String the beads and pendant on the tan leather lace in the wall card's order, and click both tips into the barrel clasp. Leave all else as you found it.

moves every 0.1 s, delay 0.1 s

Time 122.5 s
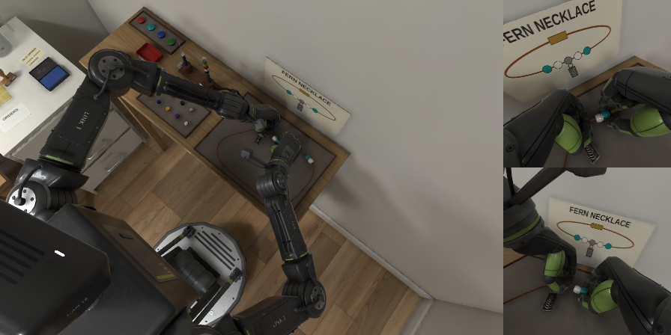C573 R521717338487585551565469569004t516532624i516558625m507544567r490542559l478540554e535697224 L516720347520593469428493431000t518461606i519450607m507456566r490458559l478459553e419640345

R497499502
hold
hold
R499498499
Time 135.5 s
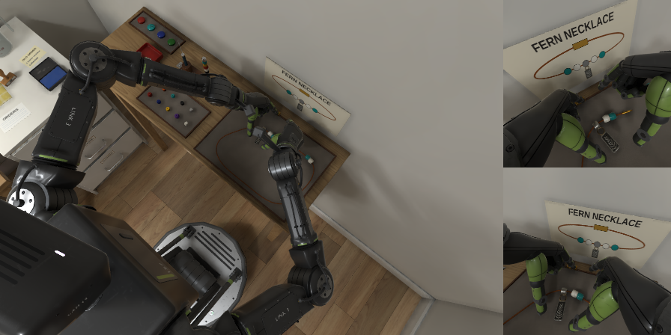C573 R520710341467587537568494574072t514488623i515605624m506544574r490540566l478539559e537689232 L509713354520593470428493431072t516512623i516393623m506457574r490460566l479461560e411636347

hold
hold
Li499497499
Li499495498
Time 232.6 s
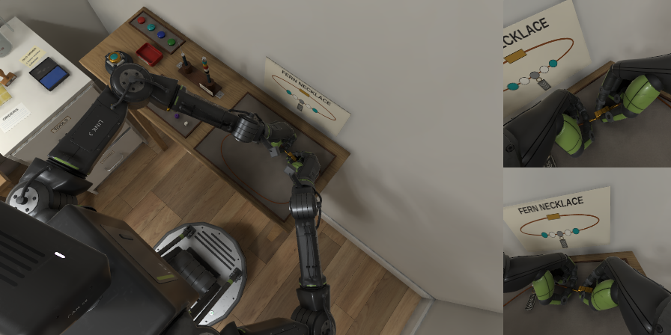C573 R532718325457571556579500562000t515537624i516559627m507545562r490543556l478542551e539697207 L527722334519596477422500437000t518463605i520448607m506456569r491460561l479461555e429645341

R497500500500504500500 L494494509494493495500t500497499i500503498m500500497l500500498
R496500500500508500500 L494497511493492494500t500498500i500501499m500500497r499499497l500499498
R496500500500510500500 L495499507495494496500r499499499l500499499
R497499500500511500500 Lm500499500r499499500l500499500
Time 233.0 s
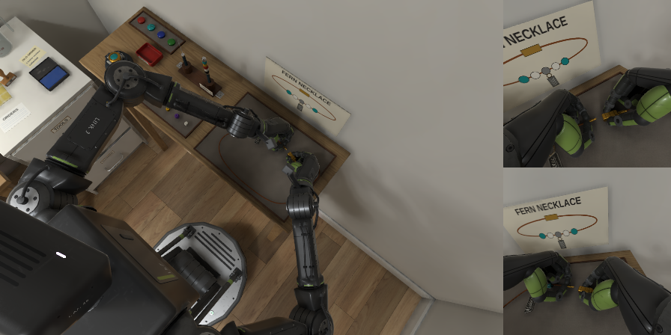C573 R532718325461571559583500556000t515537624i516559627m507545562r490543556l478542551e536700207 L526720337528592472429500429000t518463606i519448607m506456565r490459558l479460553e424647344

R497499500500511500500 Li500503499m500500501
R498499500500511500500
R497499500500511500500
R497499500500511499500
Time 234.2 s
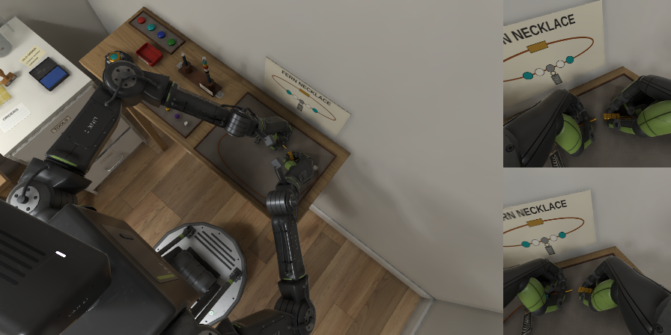C573 R532718325476571566594500534001t514535625i516558626m507545564r490542557l478541552e529706211 L526720337529591471430500429000t518463606i519448608m506456566r490459559l478459553e424647344

hold
hold
hold
R501499500500494500500t501511497i502487496m500500501r500500501
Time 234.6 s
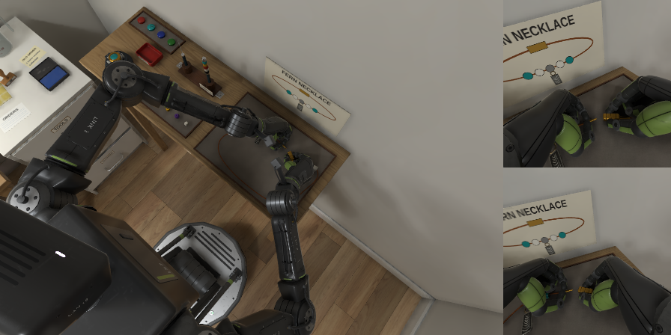C573 R532718325476571566594500534001t514535624i516558626m507544566r490542558l478540554e529706211 L526720337529591471430500429000t518463606i519448608m506456566r490459559l478459553e424647344

R502499501500488500500t502516495i503482494m500500499r499500500l501501499
R504499501500485499500t502518494i503480493m500501498r499501498
R504499500500485500500t502517495i503482494l500501498e518482493
R504498500500485500500t502518494i504481492m500500498r500501498e518480495
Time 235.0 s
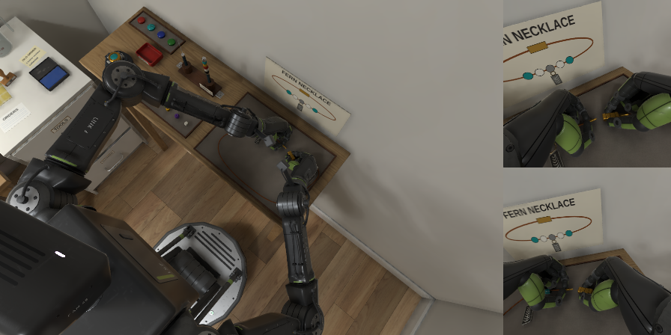C573 R533718326463571560585500552001t515535625i516557627m507545565r490543557l478541552e536700208 L526720337529591471430500429000t518463606i519448608m506456566r490459559l478459553e424647344

R503498500500485500500t502521492i504478490
R503499501501486500500t503524491i503475489m500500499
R503501501501487500500t503521493i500479491l500500499
R502501500500492499500t504524491i502476489
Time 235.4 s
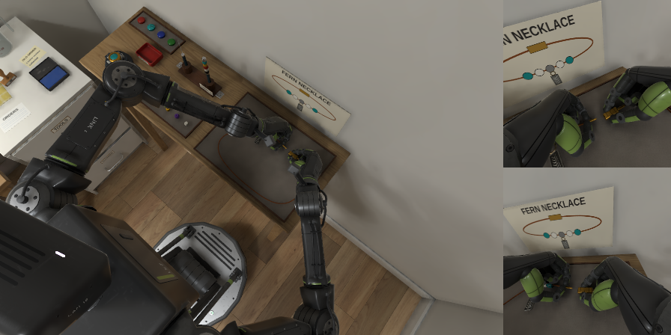C573 R534718326452570553574500567000t513535625i518556626m507545563r490543556l478542551e540695207 L526720337529591471430500429000t518463606i519448608m506456566r490459559l478459553e424647344

Rt504527489i503472487
Rt504530487i505470485
Rt505533485i506467483
hold
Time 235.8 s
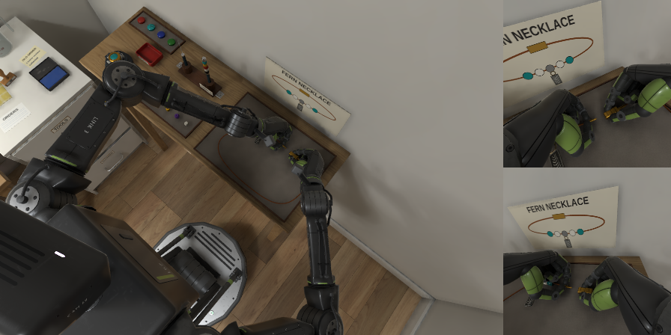C573 R534718326450571550571500571000t514535625i516556626m507545563r490543556l478542551e542692207 L526720337529591471430500429000t518463606i519448608m506456566r490459559l478459553e424647344

hold
L501500496501497501500t501496498i501504497
L502500493502493502500t501495498i501505497m500499499r500499499l500500499
L503500492502492502500m500499498r500499498l500499499
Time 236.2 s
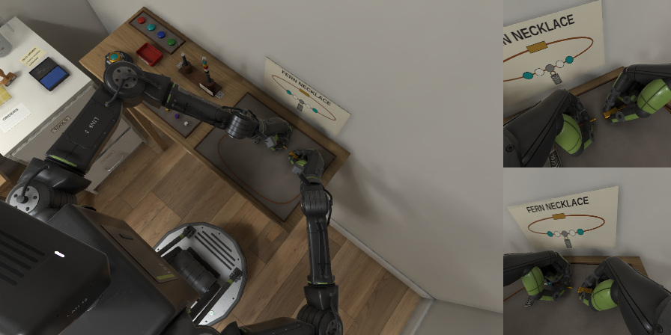C573 R534718326450571550571500571000t514535625i517556626m507545563r490543556l478542551e542692207 L526720336529592473432500427000t518463606i519448608m506456566r490459559l478459553e425647343

L502500494502494501500m500499498l500499499
L500500496m500500498r500499498l500499499
L499499498501499500500
hold
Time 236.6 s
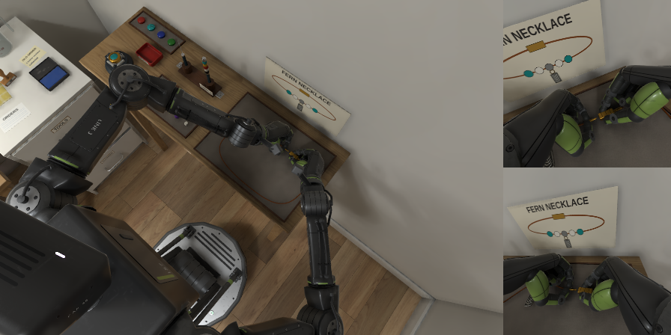C573 R534718326450571550571500571000t514535625i517556626m507545563r490543556l478542551e542692207 L527720334529593478438501422000t518463606i519448608m506455563r490457556l478458551e427649342

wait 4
L499499500
hold
L500500499
L501500498
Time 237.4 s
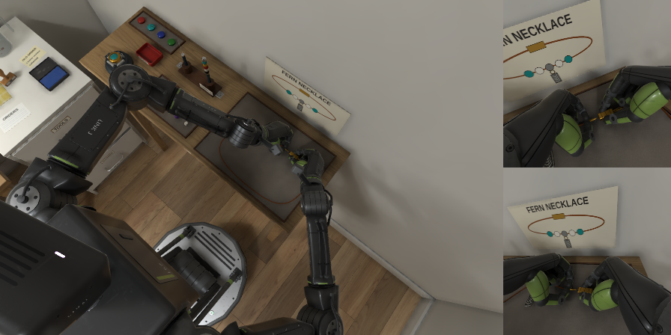C573 R534718326450571550571500571000t514535625i517556626m507545563r490543556l478542551e542692207 L527720334529593478438501422000t518463606i519448608m506455563r490457556l478458551e428649342

L501500497
L501499497t500494497i501506497
Lt500493496i501507496
L500499499t501492495i502508495
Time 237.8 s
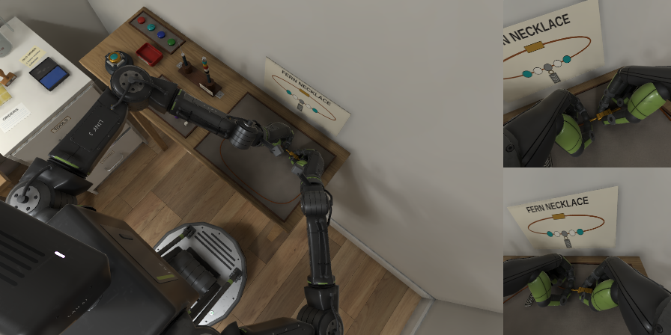C573 R534718326450571550571500571000t514535625i517556626m507545563r490543556l478542551e542692207 L528721334529593478438501422000t518463606i519448608m506455563r490457556l478458551e428649341

L500500499
hold
L500500498t501491495
Lt501490495i502509494
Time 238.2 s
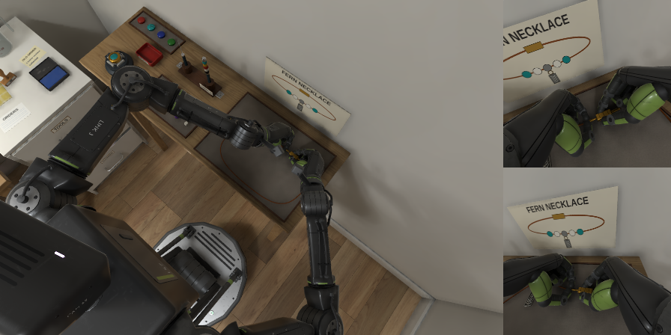C573 R534718326450571550571500571000t514535625i517556626m507545563r490543556l478542551e542692207 L528721334529593478438501422000t518463606i519448608m506455563r490457556l478458551e429649341

L499500498t501489494i502510493
L500499498t501488494i502511493
L501499498
hold
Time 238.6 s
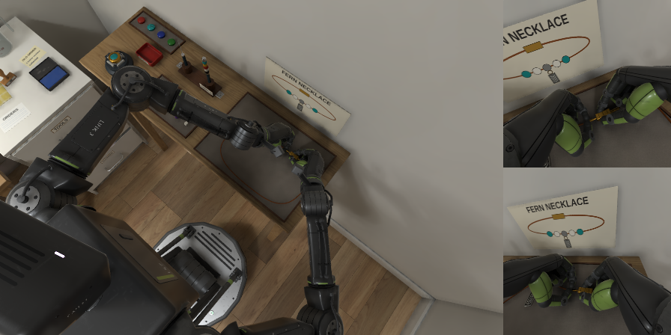C573 R534718326450571550571500571000t514535625i517556626m507545563r490543556l478542551e542692207 L528721333529593478438501422000t518462606i520448608m506455563r490457556l478458551e429649341

hold
hold
hold
hold
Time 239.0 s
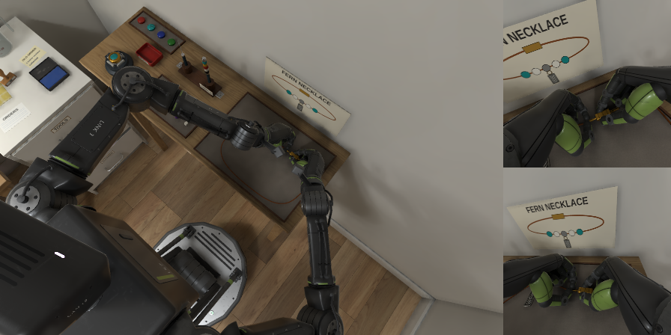C573 R534718326450571550571500571000t514535625i516556626m507545563r490543556l478542551e542692207 L529721333529593478438501422000t517462606i520448608m506455563r490457556l478458551e429649341

L501499498t503483488i503516487
Lt504477483i505521482
L502499497i505521481
Lt504476482i505522481
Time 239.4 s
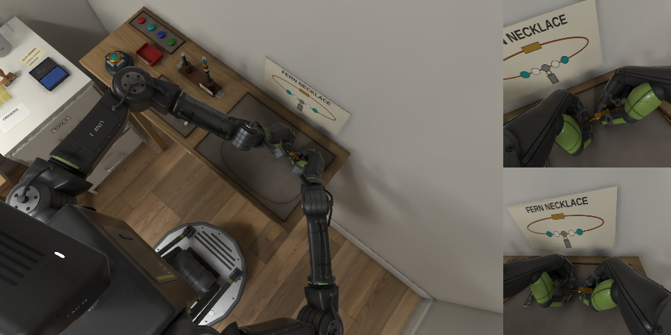C573 R535718325450571550571499570000t514536625i516556626m507545563r490543556l478542551e542692207 L529721333529593478438501422000t517462606i519448608m506455563r490457556l478458551e429649341

L502498498
L501498498
hold
hold
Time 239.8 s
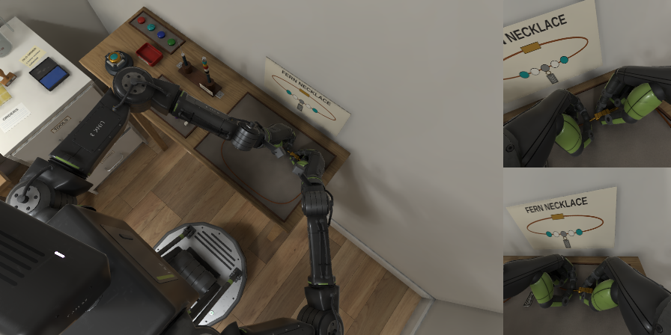C573 R535718325451571550571499570000t514536625i516556626m507545563r490543556l478542551e542692207 L529721333529593478438501422000t517462606i519448608m506455563r490457556l478458551e430649341

L502498497
R496501500500501500500 L503497496
L504497496
R495501501500501500500 L504497496
R495501501 L503497496
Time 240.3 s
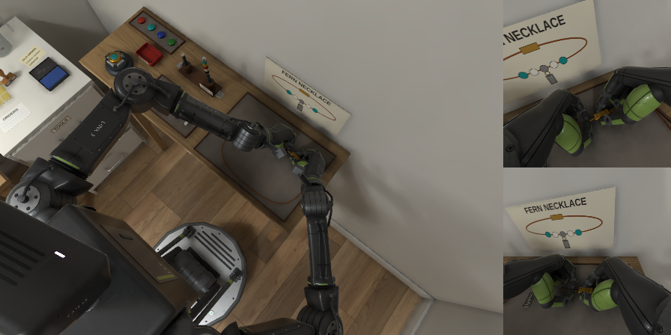C573 R535718325451571551572499570000t513536624i516556626m507545563r490543556l478542551e542692207 L530721332529593478438501422000t517462606i519448608m506455563r490457556l478458551e430649340

hold
hold
hold
R494502501500501501500 L503497496
R494502501500502501500 L504496495
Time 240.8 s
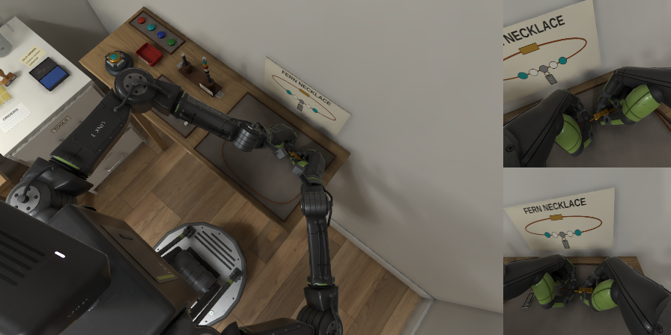C573 R535718325452571551572499569000t512536624i516556626m507545563r490543556l478542551e542692207 L530721332529593478438501422000t517462606i519448608m506455563r490457556l478458551e430649340

R494502501500503500500 L505496494
L505496494
R494502501500501500500
hold
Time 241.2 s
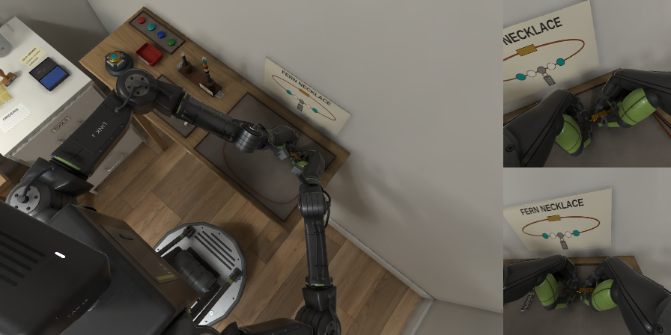C573 R535718325454571553575499566000t512536624i516556626m507545563r490543556l478542551e541694207 L531721331529593478438501422000t517461606i519448608m506455563r490457556l478458551e432650340

hold
hold
R494502501500499501500 L499498499
R494502502500498501500 L497499501
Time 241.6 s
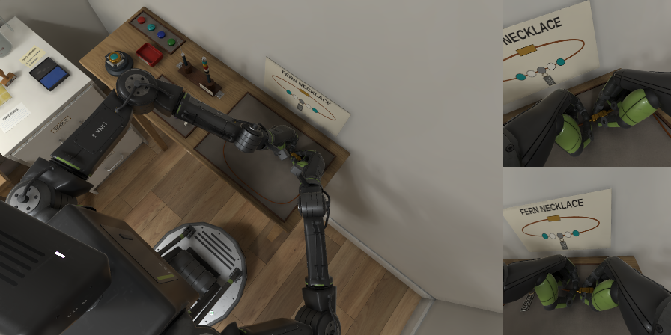C573 R535718325453571553575499566000t512537624i516557627m507545563r490543556l478542551e541694207 L531721331529593478438501422000t517461606i519448608m506455563r490457556l478458551e431650340

R495502502499497500500 L495499502
R495502501499497500500 L494500503
R496502501500498500500 L494500504t505479486i505520484m500499499r500499499l500500499e499498501
R497501500500499500500 L495500504t504483489i504517487
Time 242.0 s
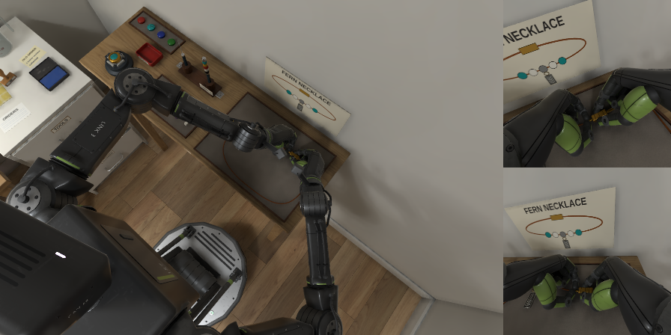C573 R534718326451570551572500569000t512536624i517556627m507545563r490543556l478542551e542693207 L530721332529593477437501422000t518461606i519448608m506455563r490457556l478458551e430649341

Lt503487492i503512491
Lt503485490i503514489
L497498502t503482488i504516487
Lt503480486i504518485
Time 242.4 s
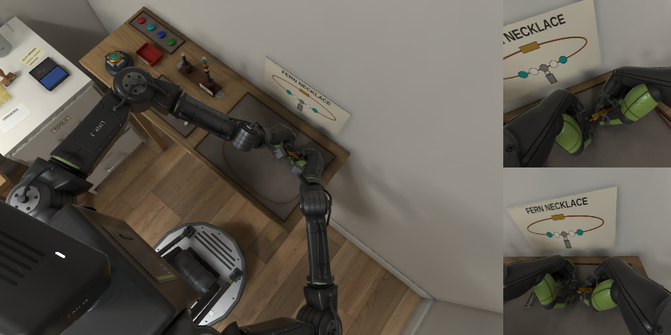C573 R534718326451570551572500570000t513536624i517556627m507545563r490543556l478542551e542693207 L529721332529593477437501422000t518462606i519449608m506454562r490456555l478458550e430649341

R499501499 Lt504478484i505520483
Lt504476482i505522481
Lt503481487i504517486
Rt505523491i504476489m500500502r500499502l501500501 Lt501493496i501507496
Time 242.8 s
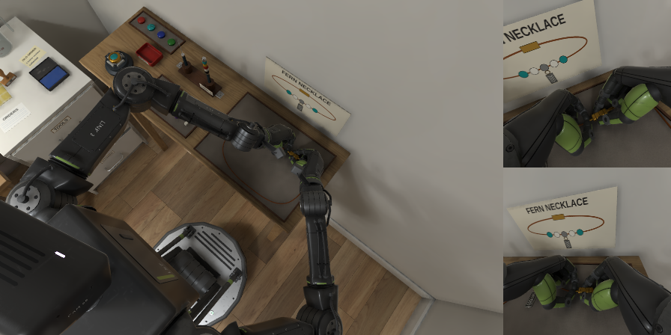C573 R534718326451570551572500570000t513536624i517556627m507545563r490543556l478542551e542693207 L529721332529593477437501422000t518461606i519449608m506454562r490456555l478458550e430649341

Rt503505497i500495496m500499507r500497504l501498505 Lt500501500i500499500
Rt502492500i499509499m499500507r500498508l500499505 Lt500504500i500497500
R499501499t502490500i499511499m500500504l501498507 Lt500505500i500495500
Rt501490501i499511500m500500502r500500504l501499504 Lt500511500i499488500m500501505r500502504l501502504
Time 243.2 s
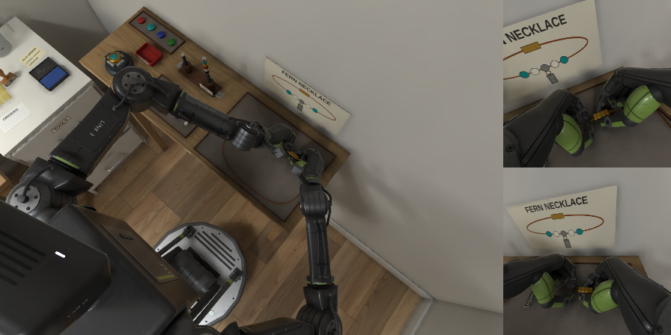C573 R534719326451571551572500570005t515533624i516561625m506544570r490540563l478540556e542693207 L529721333529593478438501422000t518464606i519446608m506454562r490456555l478458550e429649341

Rt500492500i500505500m500500502r500500502 L499499500t500507501i499490499m500501506r500501503l501503504
Rt499494500i500501500l500500501 Lt499502500i499495500m500502508r500502506l500501504
R498497499i500499500m500500502r500500501 L498497500i499499500m500501507r500501503l500501503
R500485496499500499500t499498500 L494485502500499500500l501500503
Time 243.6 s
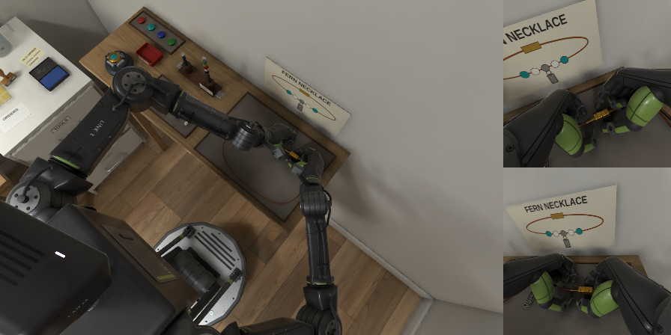C573 R534719325451571551572500570019t516523624i515568625m506544572r490540566l479539559e542693207 L529721333529593478438501422009t517470607i518436608m506457571r490459561l478460555e429649341

R503471490498501498500t499502500 L488472505m500500503r500500502l501500503
R503463477495503495500t500503500m500499501e506491496 L474468507499497500500e476478511
R502463465491504492500t500503500e516476483 L459471509499494500500r500500502l500500502e465478514
R501465458488505491500t500502500e519467481 L452473510500493500500r500500502e459481513
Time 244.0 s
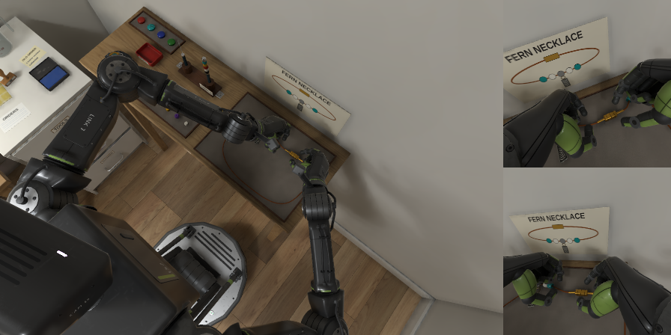C573 R536706317458577547574500567016t515525624i515568625m507543574r490540566l478539559e546687203 L519709336531593479442500419008t517470607i518436608m507457574r490459563l479461558e419641345

R502465457487506490500e516468484 L451474510500493500500r500500502l500500501e456483511
R502468459488506490500 L451475510499492501500e455485508
R503471462489505491500 L451477510499492501500r500501501e454486505
R502476469491504493500 L454477510499493500500r500501501e454487502
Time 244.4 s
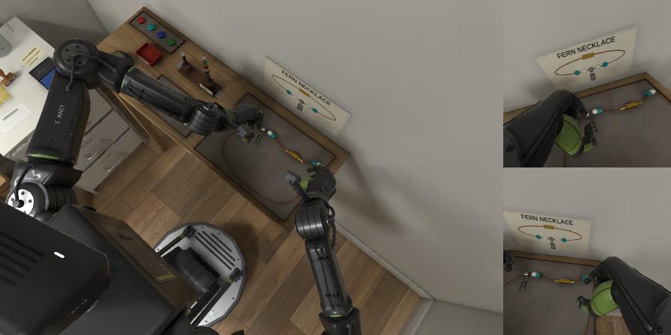C573 R539693299474589536580499560015t515526624i515568625m507543574r490540566l478539559e551675196 L498698340533593482451500413008t517470607i518436608m507457574r490459565l478461559e399634349

R501483477493503495500 L457479509500494501500
R500490488 L465482507500495501500
R499496496498500499500 L475487505500496500500
L487493503
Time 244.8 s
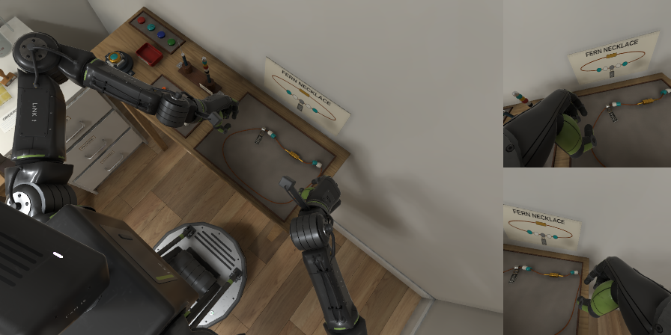C573 R539688292479593531582499558015t515526624i515568625m507543574r490540566l478539559e553671195 L483691343534593484458500409008t517470607i518436608m507457574r490460566l478461559e384631348

hold
hold
hold
hold
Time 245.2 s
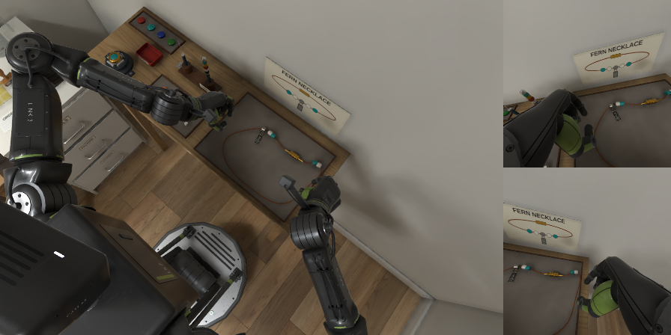C573 R539688293479593531582499558015t515526624i515568625m507543574r490540566l478539559e553671195 L483691343534593484459500409008t517470607i518436608m507457574r490460566l478461559e383631348

hold
hold
hold
hold
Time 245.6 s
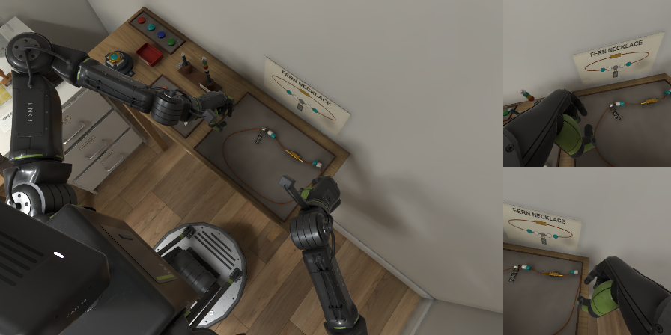C573 R539688293479593531582499558015t515526624i515568625m507543574r490540566l478539559e553671195 L482691343534593484459500409008t517470607i518436608m507457574r490460566l478461559e383631348

hold
hold
hold
hold
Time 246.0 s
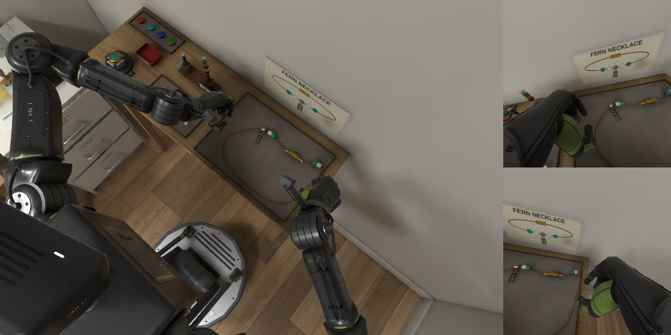C573 R539688293479593531582499558015t515526624i515568625m507543574r490540566l478539559e553671195 L483691343534593484459500409008t517470607i518436608m507457574r490460566l478461559e383631348

done
